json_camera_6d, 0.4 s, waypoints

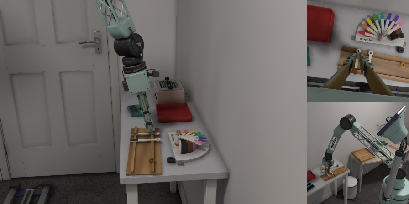R -16 94 1442, 22 91 35, 7 34 -94, 17. Base. Camera 649, -2 -94 -35
{"arm": {"position": [-0.016, 0.094, 1.442], "rotation": [0.972, -0.234, -0.016, 0.068, 0.344, -0.937], "gripper": 0.017}, "base": [0.000, 0.000, 0.000]}

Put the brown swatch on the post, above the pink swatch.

{"arm": {"position": [-0.015, 0.109, 1.449], "rotation": [0.973, -0.228, -0.046, 0.037, 0.348, -0.937], "gripper": 0.017}, "base": [0.000, 0.000, 0.000]}
